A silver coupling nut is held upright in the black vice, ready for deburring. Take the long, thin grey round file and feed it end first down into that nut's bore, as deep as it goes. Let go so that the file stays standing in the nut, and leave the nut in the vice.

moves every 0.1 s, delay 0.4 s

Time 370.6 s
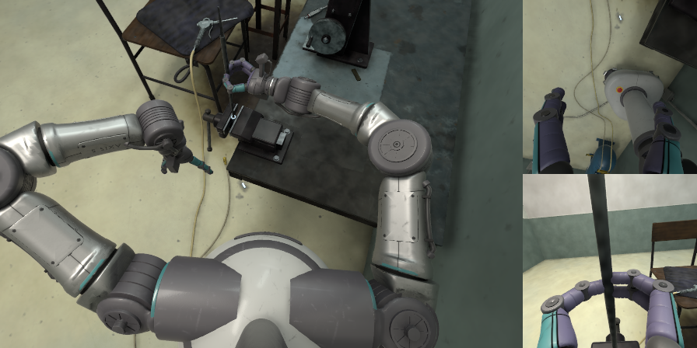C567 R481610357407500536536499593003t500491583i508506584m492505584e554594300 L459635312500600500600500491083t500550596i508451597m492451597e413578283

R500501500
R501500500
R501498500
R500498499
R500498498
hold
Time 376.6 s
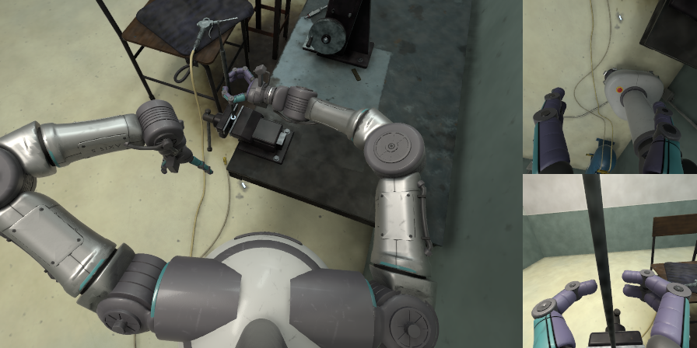C567 R476618354406502535535500594022t500483584i508516585m492516585e550599299 L455636309500600500600500492083t500550596i508451597m492451597e410580280

R535494486t500494502
R528495489m500503501
R518497493
R508498497i500501500
R502499499
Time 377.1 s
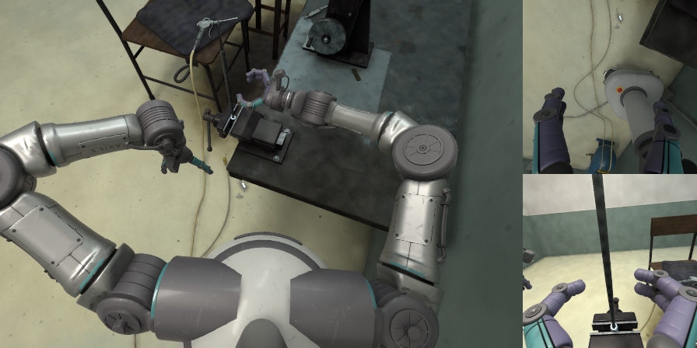C567 R487617349407502535535500593046t500470586i508528587m492529587e562596295 L455636309500600500600500492083t500550596i508451597m492451597e410580280

hold
hold
hold
hold
hold
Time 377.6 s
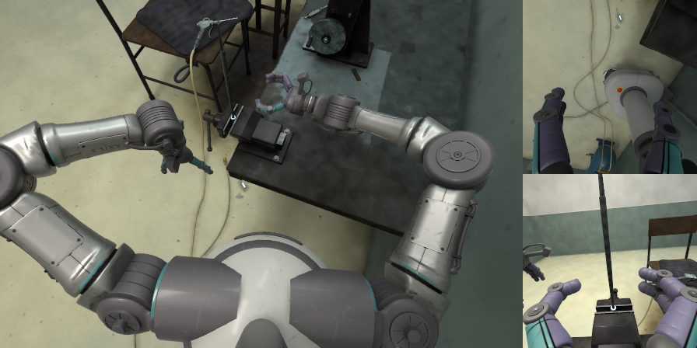C567 R496615346406502535535500594052t500468587i508531588m492531588e569594291 L455636309500600500600500492083t500550596i508451597m492451597e410580280

hold
hold
hold
hold
hold
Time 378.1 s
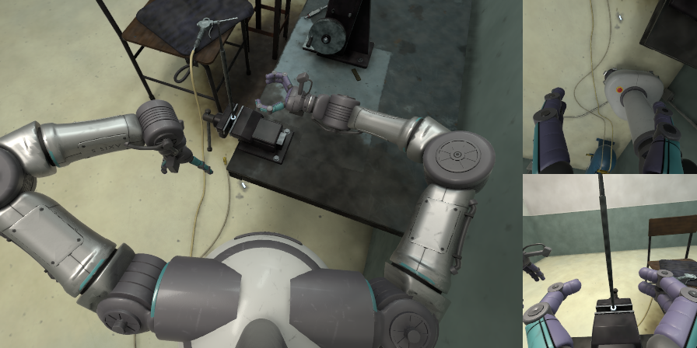C567 R496615346406502535535500594052t500468587i508531588m492531588e569594291 L455636309500600500600500492083t500550596i508451597m492451597e410580280

hold
hold
hold
hold
hold
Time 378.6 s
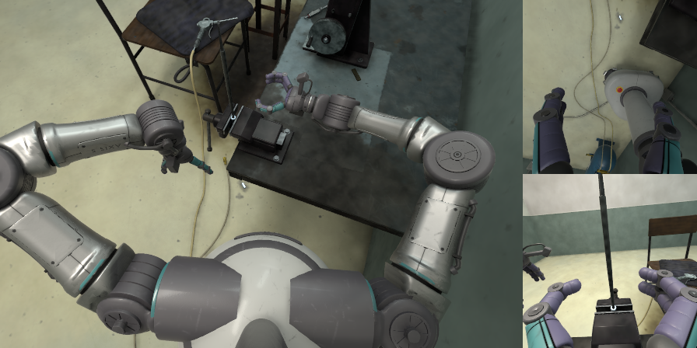C567 R496615346406502535535500594052t500468587i508531588m492531588e569594291 L455636309500600500600500492083t500550596i508451597m492451597e410580280

done
